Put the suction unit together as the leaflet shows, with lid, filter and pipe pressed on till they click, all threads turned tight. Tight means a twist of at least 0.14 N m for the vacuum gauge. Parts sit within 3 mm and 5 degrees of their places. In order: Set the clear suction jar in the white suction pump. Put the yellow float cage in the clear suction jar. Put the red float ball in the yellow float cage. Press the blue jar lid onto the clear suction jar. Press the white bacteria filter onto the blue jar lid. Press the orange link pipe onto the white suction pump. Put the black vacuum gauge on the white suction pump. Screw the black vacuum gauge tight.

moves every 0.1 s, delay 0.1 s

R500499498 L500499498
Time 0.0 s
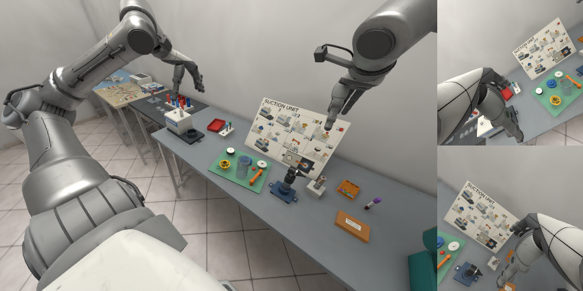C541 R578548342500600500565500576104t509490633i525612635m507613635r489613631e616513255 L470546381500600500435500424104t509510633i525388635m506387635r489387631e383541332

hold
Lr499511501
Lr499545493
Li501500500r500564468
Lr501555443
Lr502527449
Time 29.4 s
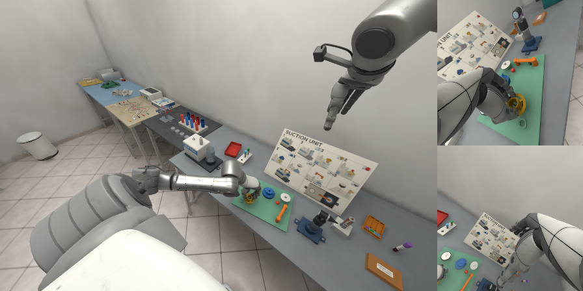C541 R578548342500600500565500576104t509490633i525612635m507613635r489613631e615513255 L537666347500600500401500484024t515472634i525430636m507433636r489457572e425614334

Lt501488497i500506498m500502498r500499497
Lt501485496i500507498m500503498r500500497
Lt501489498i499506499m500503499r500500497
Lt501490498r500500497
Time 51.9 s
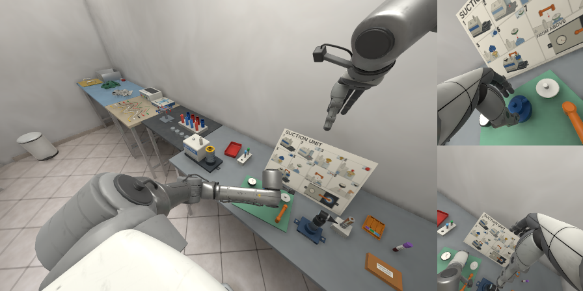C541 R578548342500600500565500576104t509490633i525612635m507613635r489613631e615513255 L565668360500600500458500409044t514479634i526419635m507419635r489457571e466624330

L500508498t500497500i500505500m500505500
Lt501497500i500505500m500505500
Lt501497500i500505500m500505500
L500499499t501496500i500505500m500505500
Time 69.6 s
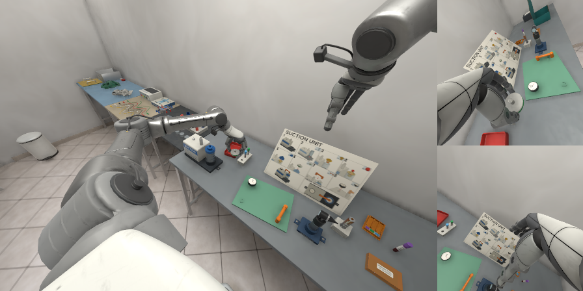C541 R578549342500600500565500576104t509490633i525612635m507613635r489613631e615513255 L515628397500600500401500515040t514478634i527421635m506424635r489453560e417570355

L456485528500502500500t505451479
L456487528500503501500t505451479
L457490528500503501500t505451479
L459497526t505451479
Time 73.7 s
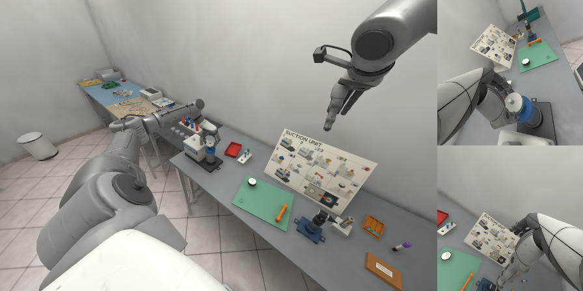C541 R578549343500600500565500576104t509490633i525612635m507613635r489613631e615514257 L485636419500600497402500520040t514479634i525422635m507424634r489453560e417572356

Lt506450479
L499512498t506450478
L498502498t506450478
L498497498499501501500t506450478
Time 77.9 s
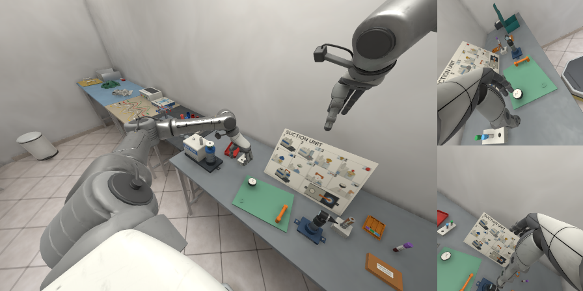C541 R578548342500600500565500576104t509490633i525612635m507613635r489613631e615513255 L527634376489599504411488543056t513485634i526413635m507413635r489456571e431577359

L535515464502506501500
L534514464502506502500
L534514464502506502500
L535514464502506502500
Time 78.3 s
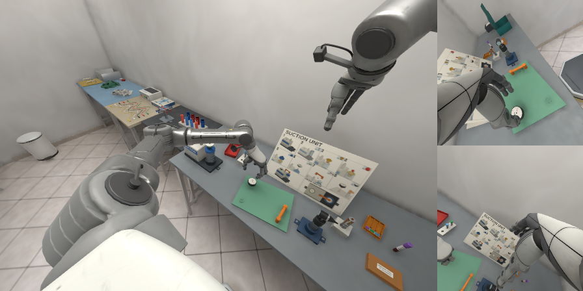C541 R578548342500600500565500576104t509490633i525612635m507613635r489613631e615513255 L542641361486599508415484551056t513485634i526413635m507413635r489456571e445585359

L535514464502506502500
L535514463502506501500
L534515464501506501500
L534516464501506502500
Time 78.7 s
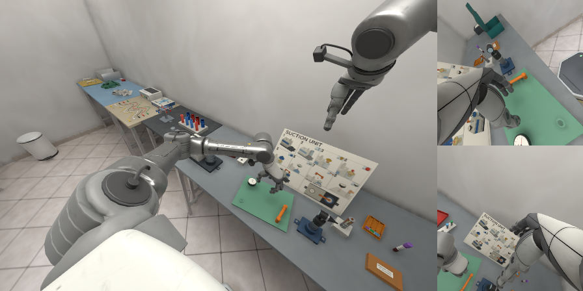C541 R578548342500600500565500576104t509490633i525612635m507613635r489613631e615513255 L557648346484598512421480558056t513485634i526413635m507413635r489456571e462592356

L533518464502506502500
L530519467502506501500
L525521472502505501500
L516521482
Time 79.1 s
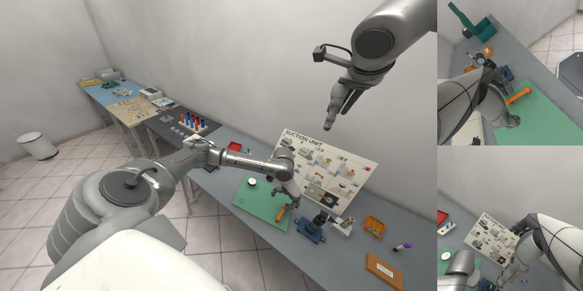C541 R578548342500600500565500576104t509490633i525612635m507613635r489613631e615513255 L571656332482597515427476565056t513485634i526413635m507413635r489456571e478598350

L507518491
L501512497
L499506499
L499502499500501500500
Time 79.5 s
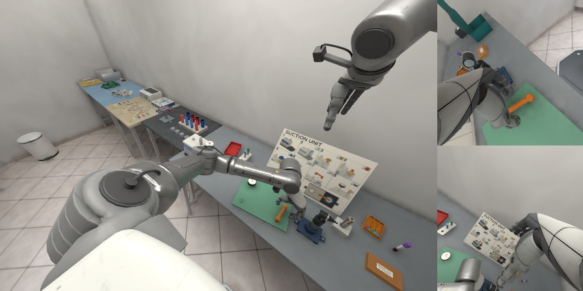C541 R578548342500600500565500576104t509490633i525612635m507613635r489613631e615513255 L574664329482597516428476565056t513485634i526413635m507413635r489456571e481601348

hold
hold
hold
hold
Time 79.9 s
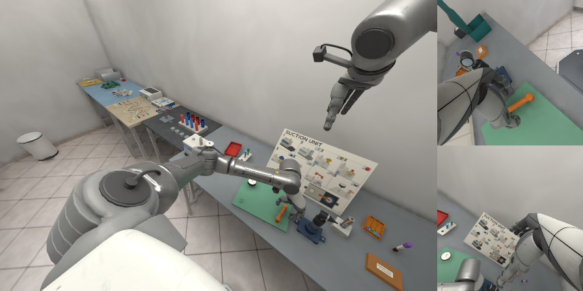C541 R578548342500600500565500576104t509490633i525612635m507613635r489613631e615513255 L574664329482597516429476566056t513485634i526413635m507413635r489456571e481601348

L499499500
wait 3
L499499499
hold
hold
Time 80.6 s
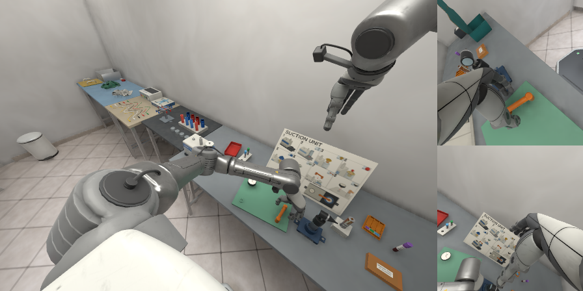C541 R578548342500600500565500576104t509490633i525612635m507613635r489613631e615513255 L574664329482597516429476566056t513485634i526413635m507413635r489456571e481601348

hold
L500507498t501497500i500504500m500503500
L500514498t501495500i500505500m500505500
L500515499i500505500
L499511499t501496500i500505500m500504500
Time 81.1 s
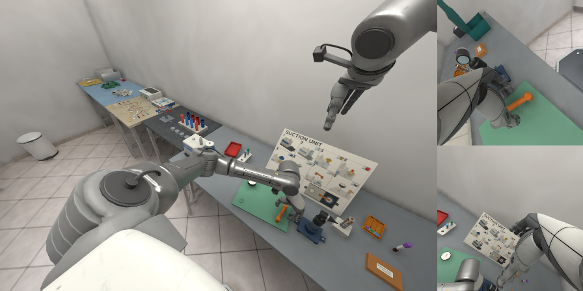C541 R578548342500600500565500576104t509490633i525612635m507613635r489613631e615513255 L574668329482597516429476566049t513482634i526417635m507417635r489456571e481603346

L499506499t501496500i500505500m500504500
Lt501496500i500505500m500504500
Lt501496500i500505500m500504500
Lt501496500i500505500m500504500
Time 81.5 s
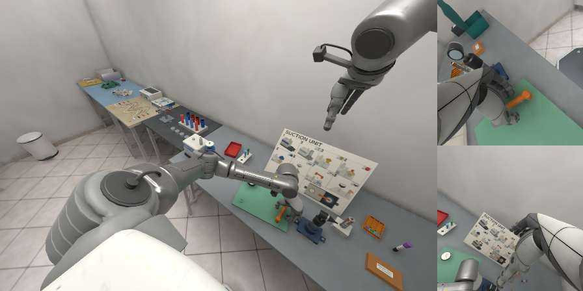C541 R578548342500600500565500576104t509490633i525612635m507613635r489613631e615513255 L574671329482597516429476566039t514477634i526423635m507422635r489456571e481603346

Lt501496500i500505500m500504500
Lt501496500i500505500m500504500
Lt501496500i500505500m500504500
Lt501496500i500505500m500504500
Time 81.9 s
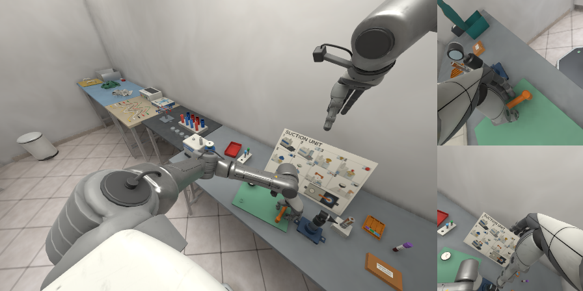C541 R578548342500600500565500576104t509490633i525612635m507613635r489613631e615513255 L574671329482597516429476566029t515473634i526429635m507426635r489456571e481603346

Lt501496500i500505500m500504500
Lt501496500i500505500m500504500
Lt501496500i500505500m500504500
Lt501496500i500505500m500504500
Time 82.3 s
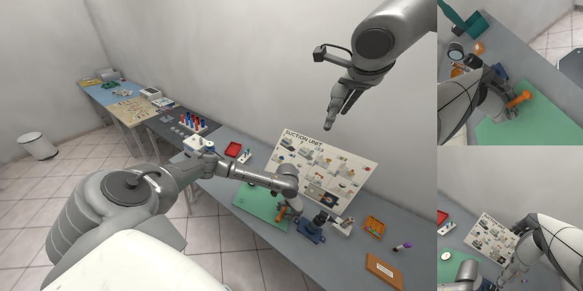C541 R578548342500600500565500576104t509490633i525612635m507613635r489613631e615513255 L574671329482597516429476566019t515468634i526435635m507431635r489456571e481603346

Lt501496500i500505500m500504500
Lt501496500i500506500m500504500
Lt500501500i500500499m500504500
Li499500499m500504500
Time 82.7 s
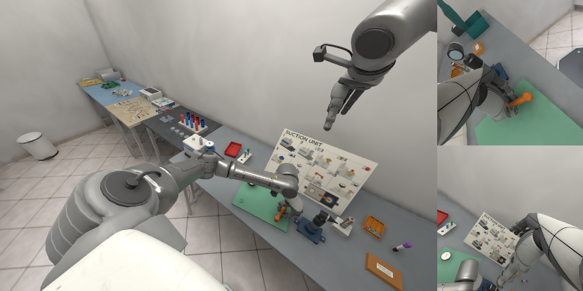C541 R578548342500600500565500576104t509490633i525612635m507613635r489613631e615513255 L574671329482597516429476566012t516465635i527439636m507436635r489456571e481603346

Lm500504500
Lt500497499i499501500m500499500
Lt501490498i499504499m500501499r500500499
Lt502484496i499507498m500504497r500500497
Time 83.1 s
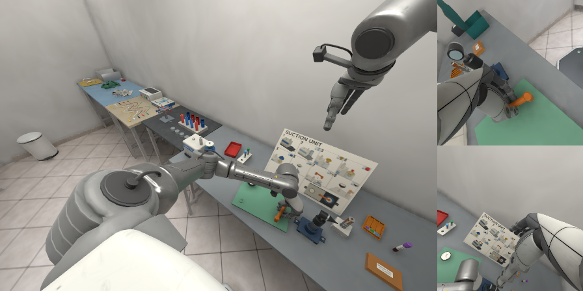C541 R578548342500600500565500576104t509490633i525612635m507613635r489613631e615513255 L574671329482597516429476566012t516467634i525439635m507438635r489456571e481603346

Lt502482495i499509497m500508496
Lt501484495r500500497
Lt501484495i498510497m499508497r500500497
Lt501484495i498509497r500500497
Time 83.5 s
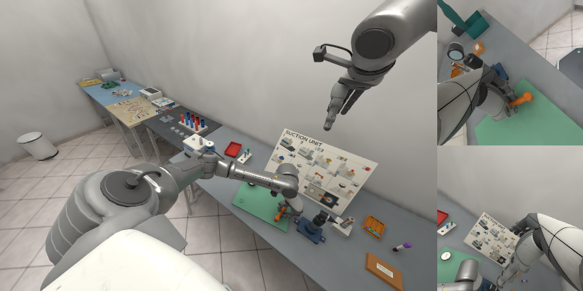C541 R578548342500600500565500576104t509490633i525612635m507613635r489613631e615513255 L574671329482597516429476566008t516464634i526440635m507438635r489456568e481603346

Lt501484495r500499497
L499498499t501483494r500499497
L499488499500499500500t501483494r500499497
L498477501500497500500t501483494r500499497
